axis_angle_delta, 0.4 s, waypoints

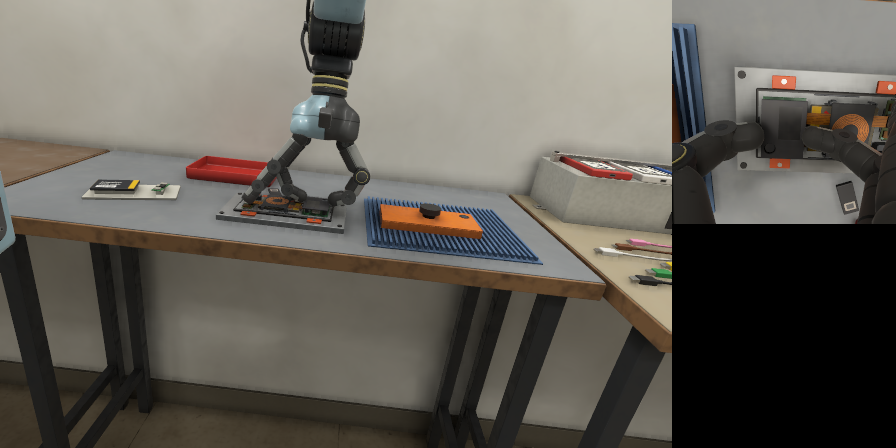R 516 -398 30, -17 6 -98, 25 97 2, 35, tips 0 -31 159, 30 110 169, 0 27 161, -30 115 165. Camera -128 -285 254, 90 -21 -37, -19 -98 10

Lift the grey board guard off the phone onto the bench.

position: 0.0 0.0 0.4; rotation: 0.53 -0.03 0.85 0.1; gripper: 2.0; thumb: 0.0 1.4 -0.6; index: 0.0 -0.7 0.4; middle: 0.0 -2.2 -1.1; ring: 0.0 -1.0 0.7
